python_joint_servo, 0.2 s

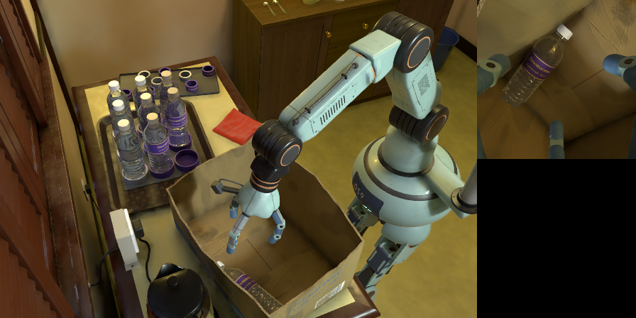R joints -14 24 84 -2 52 163, 586 141 181, 27 6 -96, -82 -52 -26, 106, tips 0 -61 147, 53 31 146, -53 31 147. Torso joints 316. Base. Camera 835 645 1021, -28 -62 -73, -91 41 0
arm.servo_j([-0.245, 0.410, 1.466, -0.038, 0.912, 2.848])
arm.gripper.move(0.106)
arm.move_thumb(0.000, -0.061, 0.147)
arm.move_index(0.053, 0.031, 0.146)
arm.move_middle(-0.053, 0.031, 0.147)
torso.move(0.316)
base.move(0.000, 0.000, 0.000)

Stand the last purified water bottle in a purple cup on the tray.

arm.servo_j([-0.281, 0.508, 1.386, 0.044, 0.973, 2.910])
arm.move_index(0.052, 0.030, 0.146)
arm.move_middle(-0.053, 0.031, 0.146)
